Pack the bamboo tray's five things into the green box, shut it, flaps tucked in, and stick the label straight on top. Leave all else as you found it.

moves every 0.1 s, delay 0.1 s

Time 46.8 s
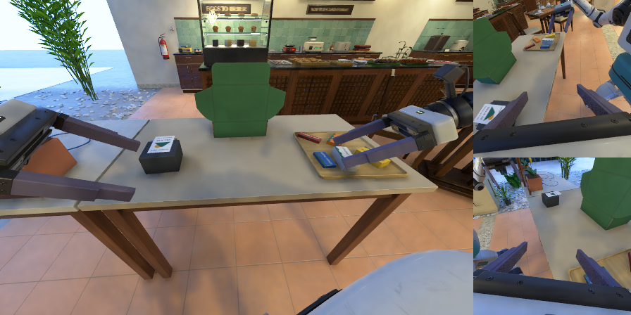C539 R569561337422560519535516592128e629568266 L453551308571562532537505407128e383558234 E475538

hold
E491499
E467495
E433490
E401484
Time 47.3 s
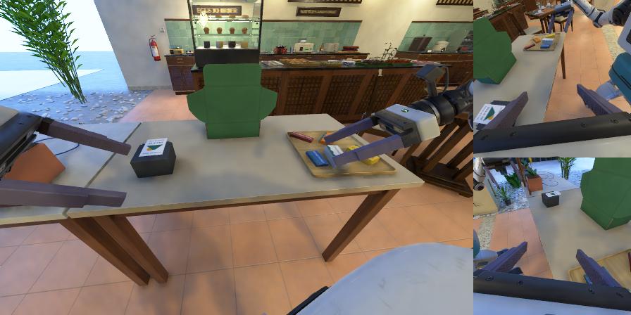C538 R561561341421560513528516595128e626568275 L447551304569562538544505410128e383558225 E470537

E378481
E370479
E377481
E399484
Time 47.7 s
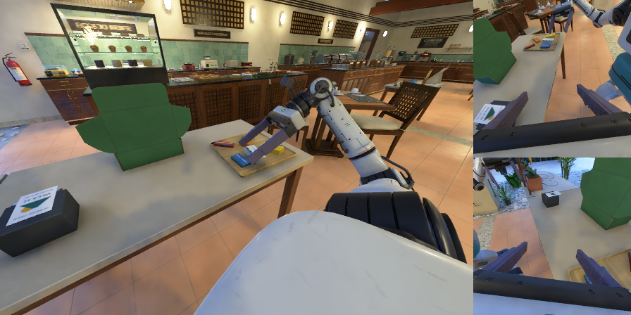C533 R498563355425560473478516596128e587570330 L417552267542562566582505443128e401560167 E441533

E434490
hold
hold
hold
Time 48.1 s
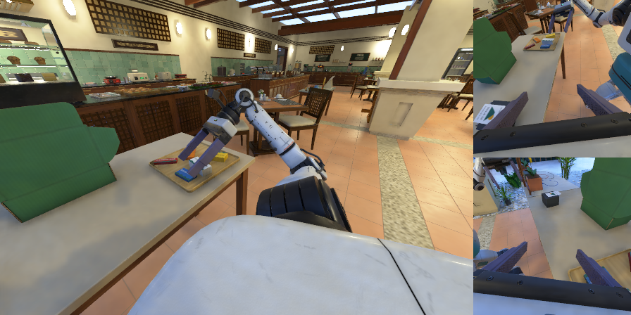C531 R462564348436560453451516586128e555571349 L410553241521562576595505469128e422561140 E425530

hold
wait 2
L503499496498493499494
L505498492495486497487
L506496491494484497500
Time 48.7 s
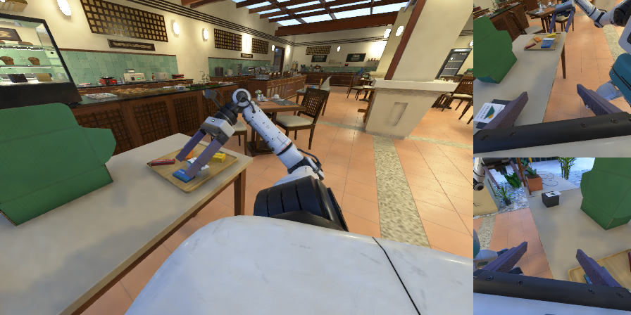C531 R462564348436560452451516586128e554571350 L410553239518563576596504474128e424561138 E424530

L506497491494484497481
L506497490494484497500
L507497489494484497494
L507497489494484496500
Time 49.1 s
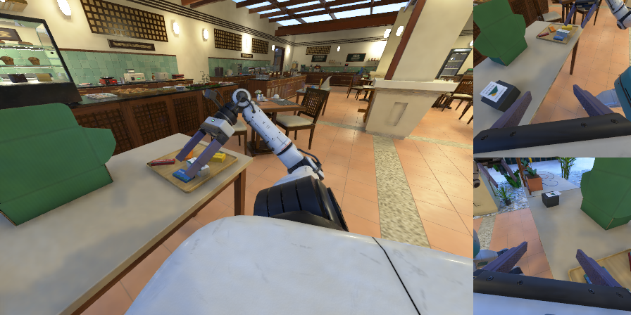C531 R462564348436560452451516586128e554571350 L413552235502569572600498498109e425556133 E424530

L506497490494484496494
L506497490493485497500
L507497489493485497493
L507497489494484497500
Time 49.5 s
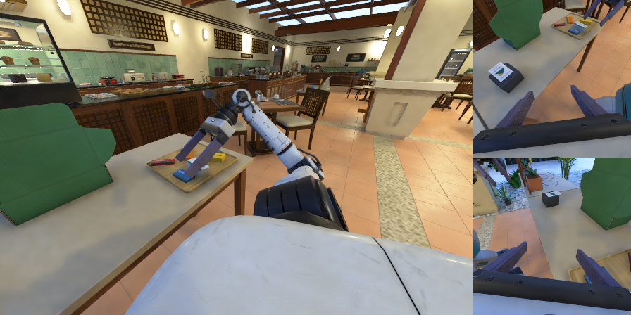C531 R462564348436560452451516586128e554571350 L416551231489576564597494523097e425549131 E424530

L507497489494484497494
L508498489494484496500
L508497489494484496494
L508497489494484497500e499476505
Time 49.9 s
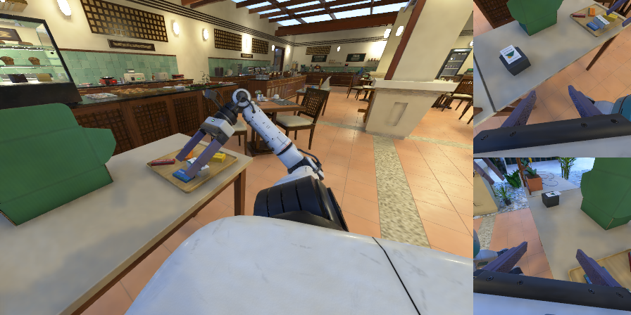C531 R462564348436560452451516586128e554571350 L419550226479582553588493547084e424541132 E424530

L508497489493485497494e502470501
L508497488493485496500e504468502
L508497488494484496493e505470502
L508497489494484497500e506470503
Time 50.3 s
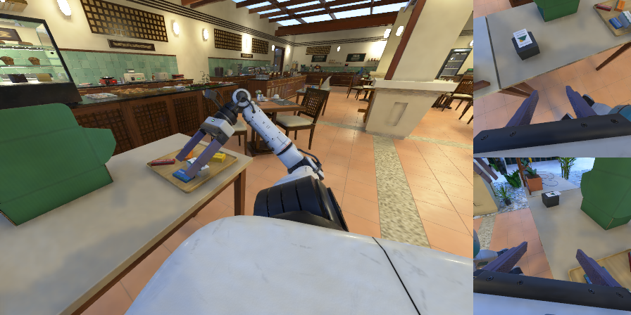C531 R461564348436560452451516586128e554571350 L422548221472588538574495567072e424529134 E424530

L508496488494484497494e507471504
L509496488494484497500e509470504
L508497489494485497500e509473504
L505498493496491498500e506483503
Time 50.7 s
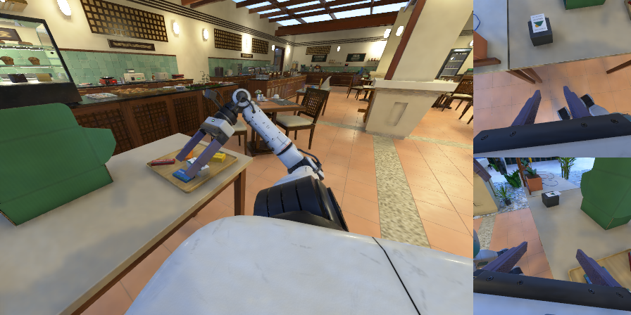C531 R462564348436560452451516586128e554571350 L426547216468592523555498583059e428516135 E424530

Le502495500
hold
hold
hold
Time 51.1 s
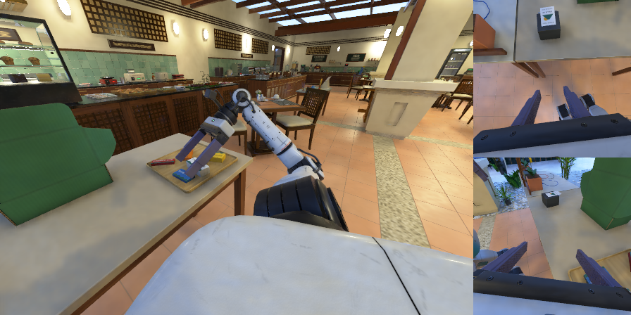C531 R462564348436560452451516586128e554571350 L427546214468593517548500588059e429512136 E424530

hold
R499500498500499500500
R498500496501498501500
R497500495501497501500e495503501
R496500493501496501500e493505501
R495500491501495502500e492504502
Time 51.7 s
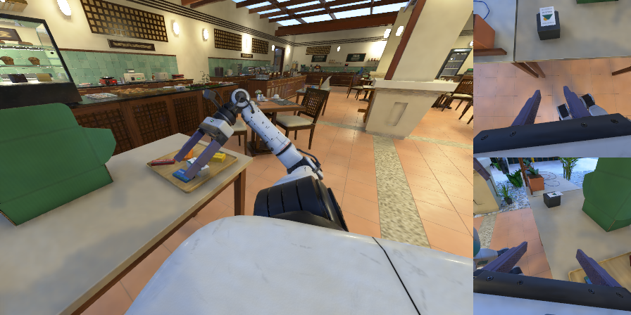C531 R461564347437560451448515584128e553571350 L427546214468593517548500588059e429512136 E424530

R494499489502495503500e492505502
R493499487502494503500e490505502
R492499485502492503500e488504503
R492498484503491504500e487504503
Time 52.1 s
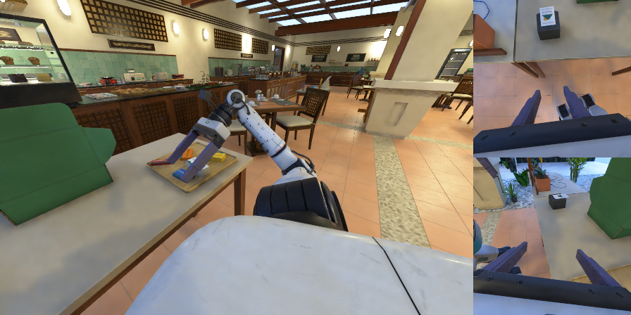C531 R458564342439559447441511580128e549573351 L427546214468593517548500588059e429512136 E424530

R492497482504491504500e486505503
R492497480504490504500e484503504
R492497479504489505500e482503504
R492496478505488505500e481504504
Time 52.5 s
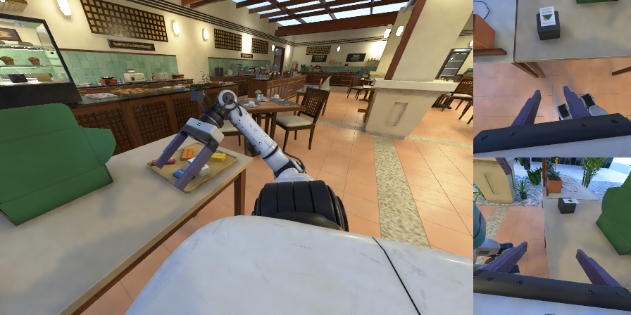C531 R455563334444559442430503571128e543575353 L427546214468593517548500588059e429512136 E424530

R492495477506488505500e479502504
R491495479503491503500e479501504
R489497483499496498500e478501504
R487497486496500494500e476500504
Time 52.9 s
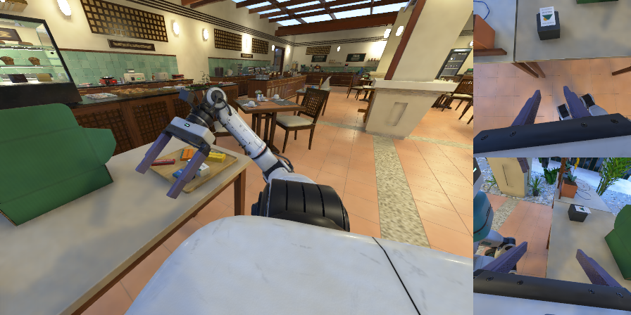C531 R451561324450560438419493558128e534576354 L427546214468593517548500588059e429512136 E424530

R486496487496502493500e476498503
R486496486497502492500e475497503
R486495485497502492500e474495503
R486494485498502492500e475493503
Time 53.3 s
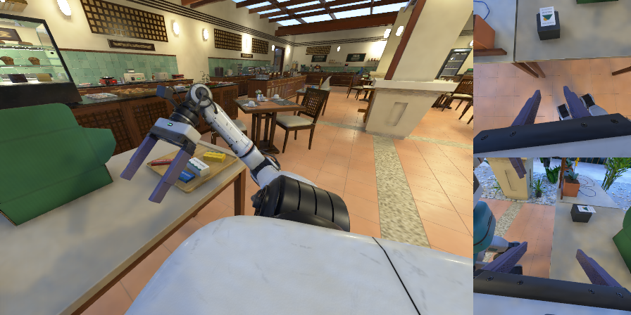C531 R445559318456562435420505559128e524574356 L427546214468593517548500588059e429512136 E424530

R487494486500503492500e476490503
R488494486501504492500e477487503
R488494487501504491500e476487502
R489493488502505491500e477484502
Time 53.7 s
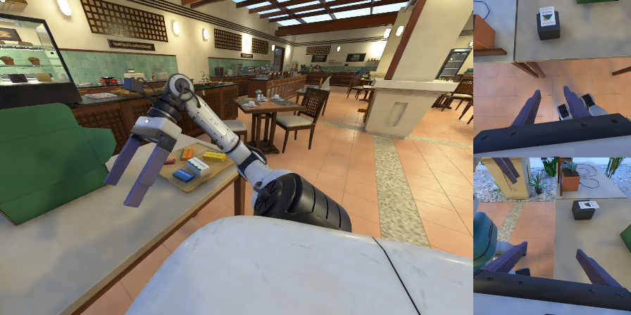C531 R439557312462567437424516562128e513569358 L427546214468593517548500588059e429512136 E424530

R490493489503505492500e480482502
R491493491504506493500e483480502
R491493493505507493500e485478502
R491492494505508493500e485478501
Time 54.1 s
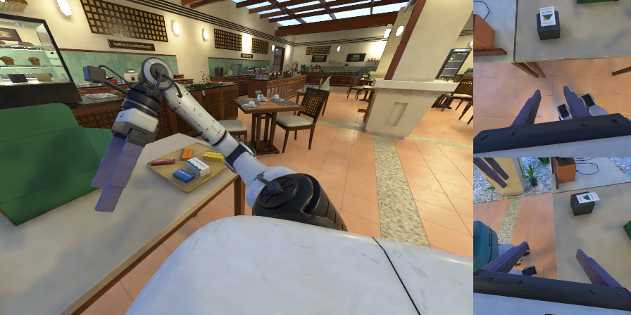C531 R435554307467575443431522569128e503561358 L427546214468593517548500588059e429512136 E424530

R492492496505509493500e488476501
R493493498506510494500e491475501
R494493500507511495500e494475501
R495492502507511495500e494474500
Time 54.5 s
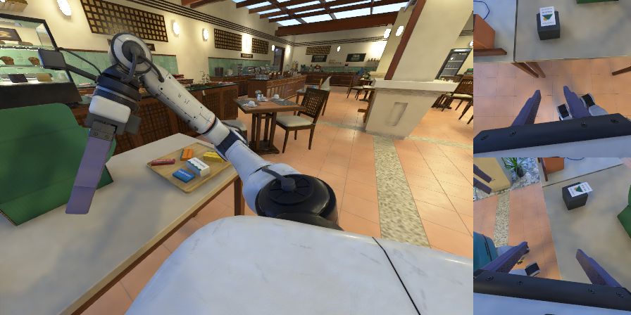C531 R431551305469583454444523580128e497551359 L427546214468593517548500588059e429512136 E424530

R495492504506512496500e495477500
R496492505506512497500e497477498
R497492506506512497500e500476499
R497491508506512497500e499477498
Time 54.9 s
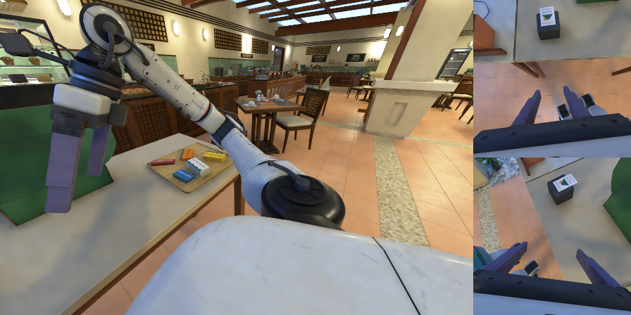C531 R429548306468589469461517590128e495540358 L427547214468593517548500588059e429512136 E424530

R497491509506512498500e501478498
R498492509505512499500e502481498
R499492509504511500500e503483498
R500492510504511500500e504483498
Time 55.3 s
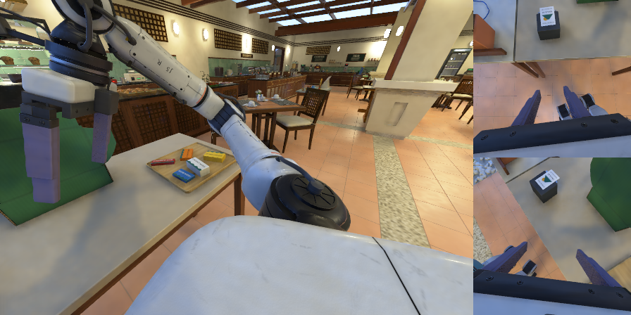C531 R428544310467593483479510597128e495530358 L427546214468593517548500588059e429512136 E424530

R500492510504510500500e505484498
R500493509504509500500e504486498
R500494508503508500500e503488498
R501494507503508500500e503489498
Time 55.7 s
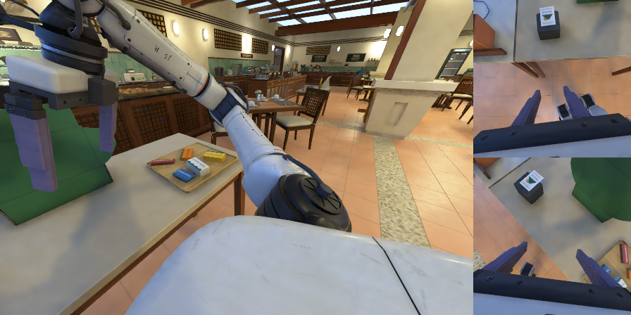C531 R428540314465594494494504600128e497523357 L427546214468593517548500588059e429512136 E424530

R501495506502507501500e503491498
R500495505502505501500e503494499
R500497504501503500500e502495499
R500498503501502500500
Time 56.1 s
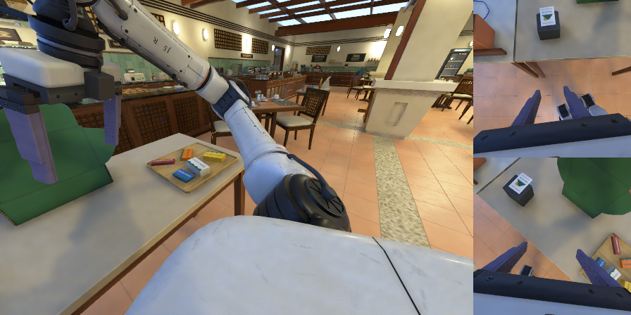C531 R428538317464593501504501600128e498520356 L427546214468593517548500588059e429512136 E424530

hold
hold
hold
E509501
E530503
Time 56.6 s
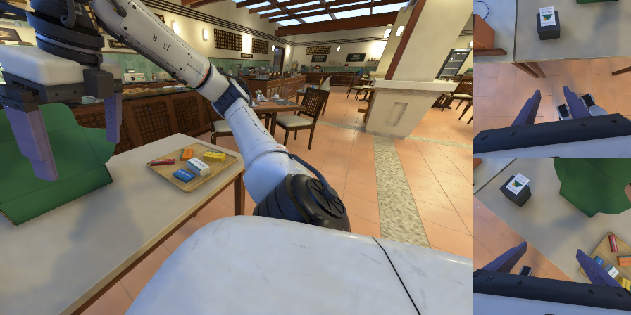C531 R428538318464593502506500600128e498519356 L427546214468593517548500588059e429512136 E424530

E559507
E590511
E618514
E640517
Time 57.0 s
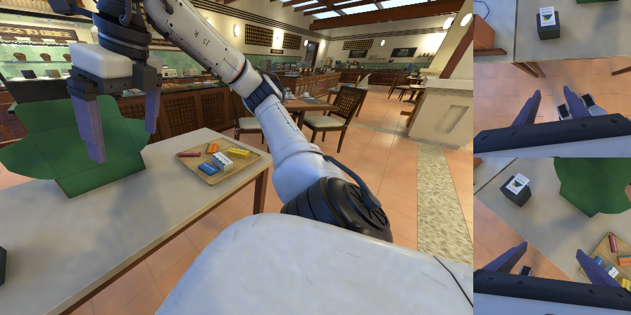C532 R448537331465593510527500596128e525518354 L426546230473593523565500576059e412511153 E436531

E653518
E657519
E651518
E636516
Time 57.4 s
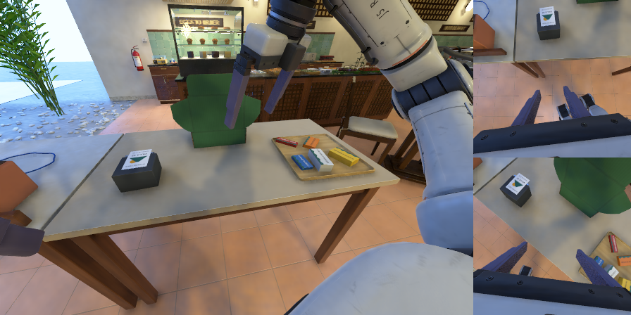C537 R520535344478593528579500562128e595517316 L442544275492593535598500522059e384509222 E472536

E614513
E584510
E551506
hold
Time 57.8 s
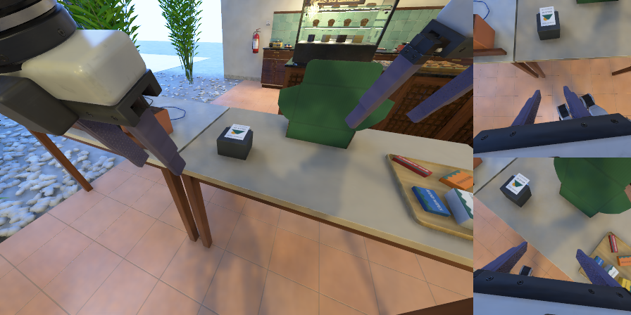C540 R576534319496593536599500513128e627515257 L474543300511593534595500469059e397508283 E503539

hold
hold
hold
hold
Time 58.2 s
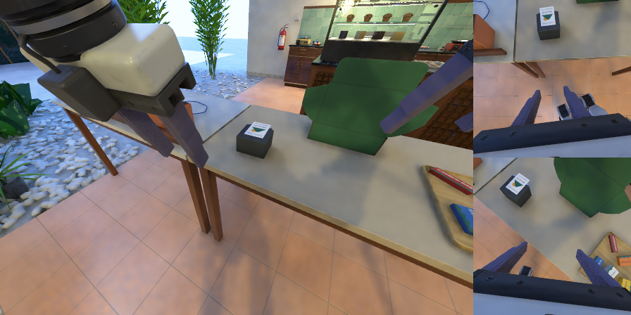C541 R584534312499593536600500504128e629515247 L480543302514593533592500461059e402508292 E508540

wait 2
B500500498
B501500494
B502500489
R500500500 B502500484
B503500480
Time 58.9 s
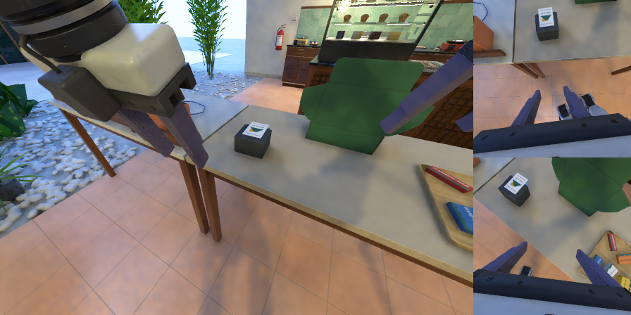C541 R584534312499593536600500504128e629515247 L480543302514593533592500461059e402508292 E508540

R501500499500501500500 B503500475
B504500471
B505500466
B505500462
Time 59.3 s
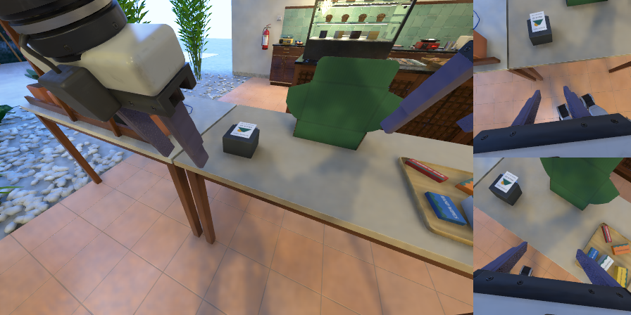C541 R584534312499593536600500503128e629515247 L480543302514593533592500461059e402508292 E508540

R500500500 B505500458
B506499454
L501500500 B507499450
B508500446
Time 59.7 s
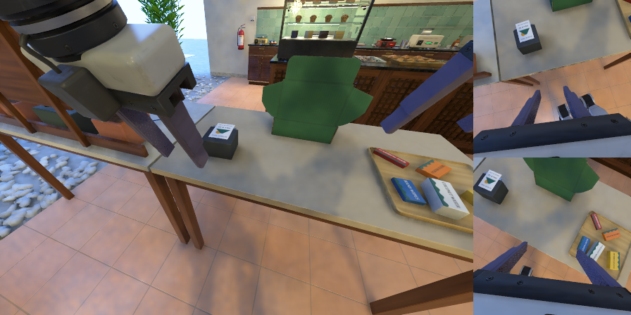C541 R584534312499593536600500503128e629515247 L480543302514593533592500461059e403508292 E508540

B508500442
B508500439
R501500499 B509499436
B509499432
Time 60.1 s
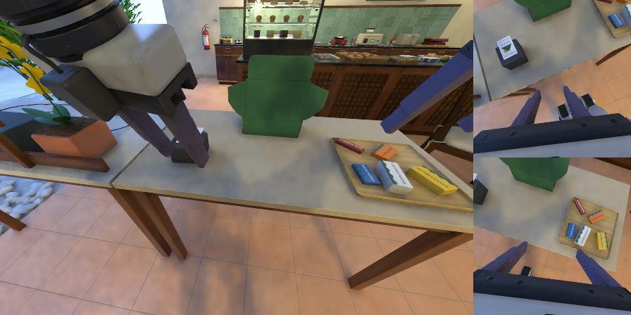C541 R584534312499593536600500503128e629515246 L480543302514593533592500461059e403508292 E508540

B509499429
B510500427
B510500425
B511499423
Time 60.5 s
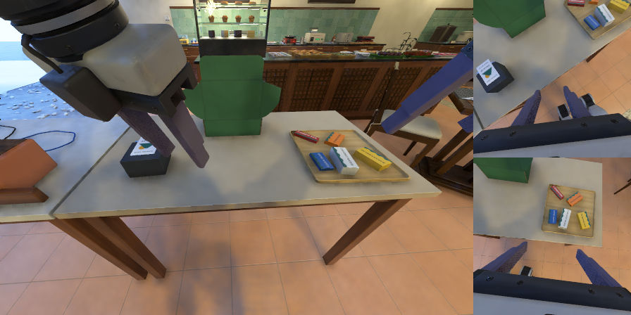C541 R584534312499593536600500503128e629515246 L480543303514593533592500461059e403508293 E508540

B511499421
B511499419
R500500500 B511499417
B511499416
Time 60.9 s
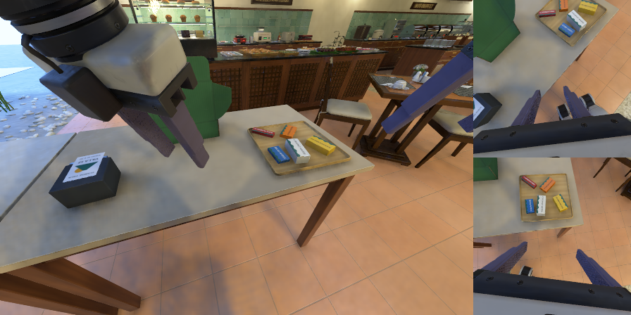C541 R584534312499593536600500503128e629515246 L480543302514593533592500461059e403508292 E508540

B511499416
B512499415
B512499414
B512499414
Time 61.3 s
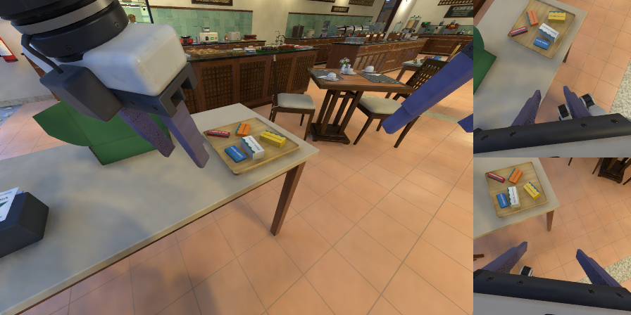C541 R584534312499593536600500503128e629515246 L480543303514593533592500461059e403508293 E508540

B511499414
B511499414
B511499415
B512500416
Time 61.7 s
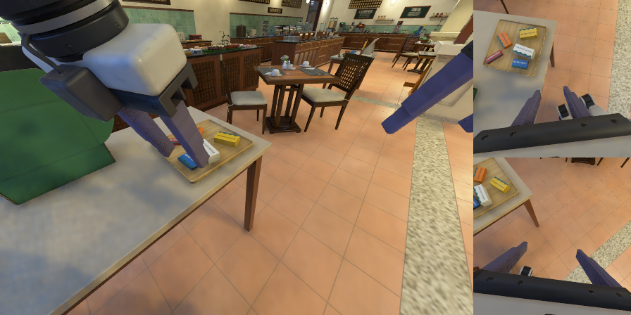C541 R584534312499593536600500503128e629515246 L480543302514593533592500461059e403508292 E508540

B512500417
L500500500 B511499418
B511499420
B510499422
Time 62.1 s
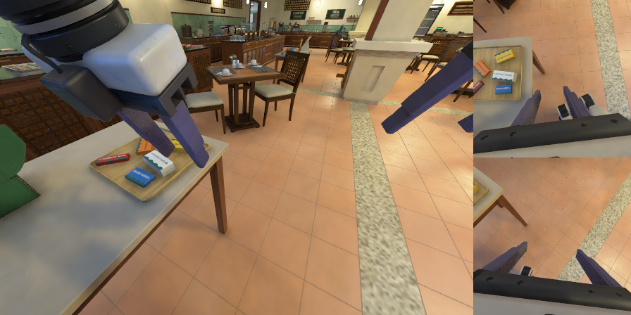C541 R584534312499593536600500504128e629515246 L480543302514593533592500461059e403508292 E508540

B510499424
B510499426
B510500429
B509500432
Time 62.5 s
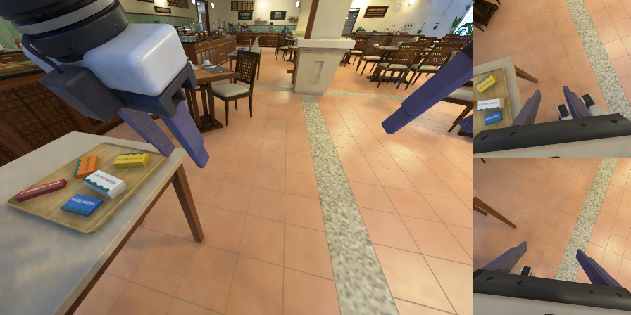C541 R584534312499593536600500503128e629515246 L480543302514593533592500461059e403508293 E508540

B509499434
R500500500 B509499437
B508500441
B507500445
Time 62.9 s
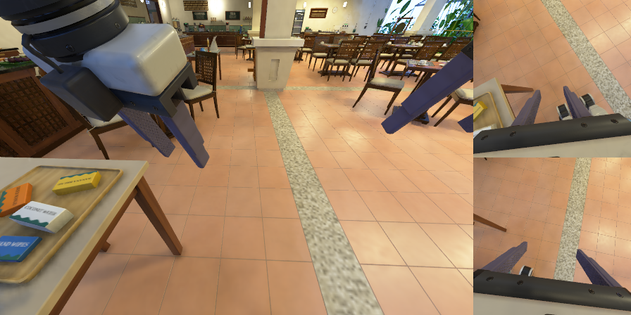C541 R584534312499593536600500503128e629515246 L480543302514593533592500461059e403508292 E508540

B507500449
L500500500 B507499452
B506499456
B505500460
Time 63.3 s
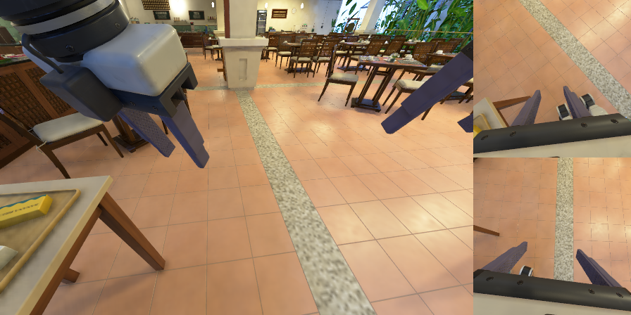C541 R584534312499593536600500503128e629515246 L480543302514593533592500461059e403508292 E508540

R499500500 B505500465
L499500500 B504500469
B503500473
B503500478
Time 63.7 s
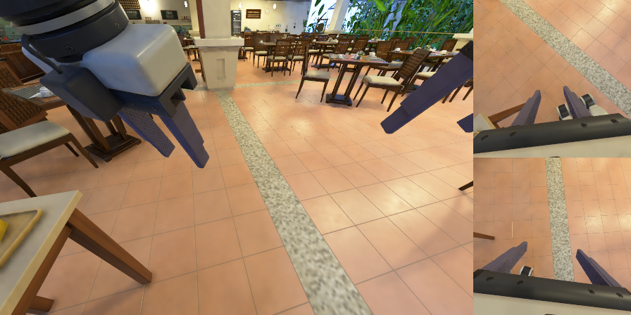C541 R584534312499593536600500503128e629515246 L480543302514593533592500461059e403508292 E508540

B503500483
R499500501 L499500500 B502500487
B501500492
hold
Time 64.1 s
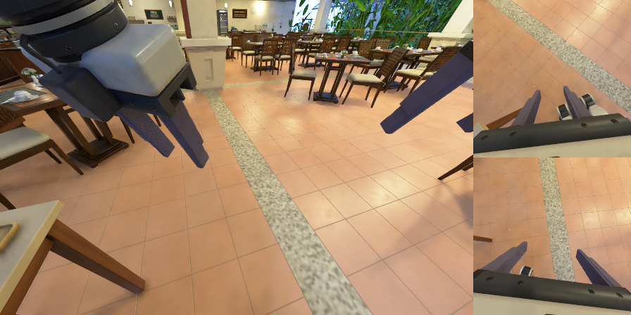C541 R584534312499593536600500503128e629515246 L480543302514593533592500461059e402508292 E508540

B502500501
B504500504
B508500506
B512500509
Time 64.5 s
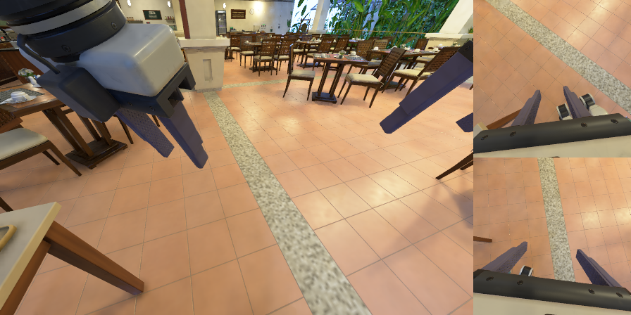C541 R583534312499593536600500503128e629515247 L480543302514593533592500461059e402508292 E508540

B516500512
B519500515
B522501518
B525501521
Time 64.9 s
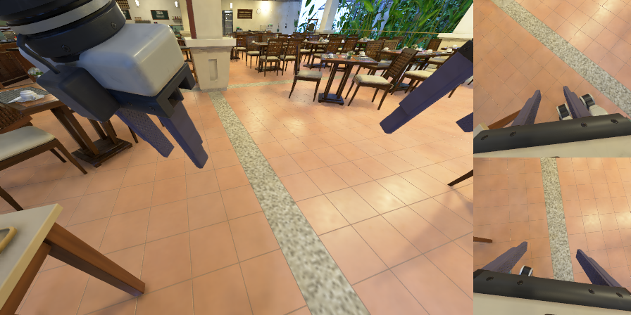C541 R583534312499593536600500503128e629515247 L480543302514593533592500461059e402508292 E508540

R500500501 B529501523
B532500526
B535501528
R499500500500499500500 B538501531
